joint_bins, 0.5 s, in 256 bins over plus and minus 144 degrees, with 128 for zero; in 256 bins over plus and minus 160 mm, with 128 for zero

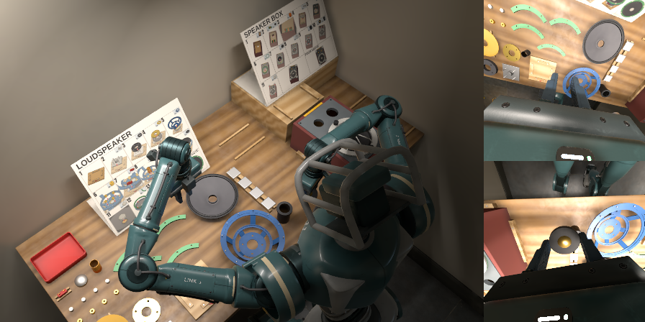R joints 94 34 -78 134 -78 98 -101, 279 -90 198, 1 0 -100, -39 92 0, 56. L joints 115 57 -87 105 110 -109 -114, 408 271 311, 1 0 -100, 25 -97 0, 26. Torso joints 380. Base. Camera -270 497 1430, 50 -31 -81, -53 -85 0

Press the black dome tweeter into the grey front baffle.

130 141 125 117 126 130 145 108 128 128 128 128 128 128 128 60 128 128 128 128
